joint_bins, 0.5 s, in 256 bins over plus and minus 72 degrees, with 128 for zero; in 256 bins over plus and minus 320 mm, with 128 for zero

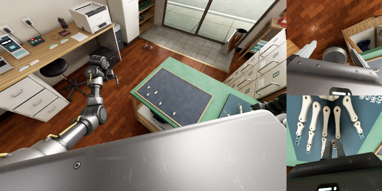R joints 86 107 -113 90 -63 1 101, 176 -721 69, 0 0 -100, 46 89 0, 15. L joints 38 -10 1 74 -20 -113 24, 613 154 71, 0 0 -100, 0 -100 0, 110. Torso joints 762. Base. Camera 116 -14 661, 50 -10 -86, -20 -98 0

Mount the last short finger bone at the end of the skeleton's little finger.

133 126 108 85 138 151 158 0 128 128 128 128 128 128 128 255 128 128 128 128
